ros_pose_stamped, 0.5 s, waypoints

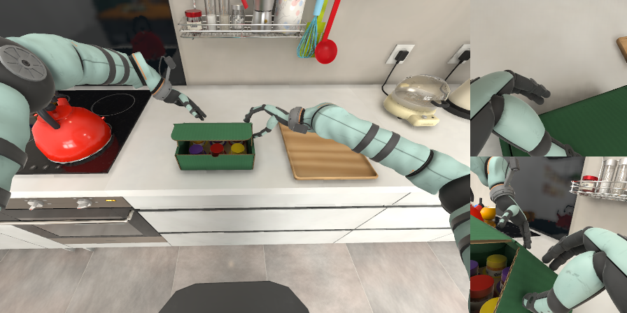R 551 -66 1029, -2 73 -68, 83 39 39, 42, tips 13 12 104, 17 67 105, 3 66 105. L 622 98 1023, -48 -71 -51, -78 9 62, 77, tips 13 5 104, 17 -85 105, 4 -84 105. Base. Head -2 42. Camera 143 -3 1366, 65 -2 -76, -3 -100 0
right_pose: {position: {x: 0.5511, y: -0.0656, z: 1.0287}, orientation: {x: -0.429, y: -0.811, z: -0.345, w: 0.196}}
right_gripper: {position: 0.0423}
right_thumb: {thumb_x: 0.0127, thumb_y: 0.0117, thumb_z: 0.1044}
right_index: {index_x: 0.0172, index_y: 0.0667, index_z: 0.1053}
right_middle: {middle_x: 0.0033, middle_y: 0.0664, middle_z: 0.1048}
left_pose: {position: {x: 0.6215, y: 0.0984, z: 1.0225}, orientation: {x: 0.674, y: -0.549, z: 0.043, w: 0.493}}
left_gripper: {position: 0.0769}
left_thumb: {thumb_x: 0.0126, thumb_y: 0.0053, thumb_z: 0.1045}
left_index: {index_x: 0.0175, index_y: -0.0846, index_z: 0.1054}
left_middle: {middle_x: 0.0038, middle_y: -0.0839, middle_z: 0.1050}
base: {forward: 0.0000, left: 0.0000, turn_left: 0.000}
head: {pan: -0.030, tilt: 0.728}

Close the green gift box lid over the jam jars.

right_pose: {position: {x: 0.5511, y: -0.0661, z: 1.0286}, orientation: {x: -0.431, y: -0.811, z: -0.345, w: 0.194}}
right_gripper: {position: 0.0409}
right_thumb: {thumb_x: 0.0130, thumb_y: 0.0116, thumb_z: 0.1046}
right_index: {index_x: 0.0172, index_y: 0.0670, index_z: 0.1053}
right_middle: {middle_x: 0.0033, middle_y: 0.0639, middle_z: 0.1047}
left_pose: {position: {x: 0.6178, y: 0.0836, z: 1.0135}, orientation: {x: 0.602, y: -0.559, z: 0.077, w: 0.565}}
left_gripper: {position: 0.0766}
left_thumb: {thumb_x: 0.0127, thumb_y: 0.0053, thumb_z: 0.1045}
left_index: {index_x: 0.0174, index_y: -0.0845, index_z: 0.1054}
base: {forward: 0.0000, left: -0.0001, turn_left: 0.000}
head: {pan: -0.024, tilt: 0.728}
